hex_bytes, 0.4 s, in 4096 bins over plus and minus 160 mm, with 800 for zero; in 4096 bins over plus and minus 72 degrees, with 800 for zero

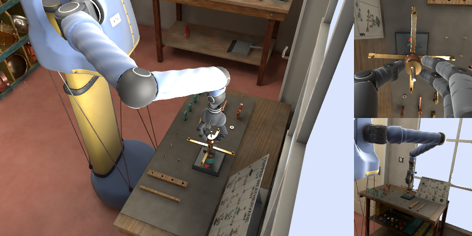R 129 1198 1039, -3 100 1, -90 -3 43, 31, tips 0 -28 177, 15 26 178, -15 26 178. Base. Camera 1413, -2 72 70, 100 3 0

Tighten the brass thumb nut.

7F480280080A812347CC8800800800800800800800800800800800800
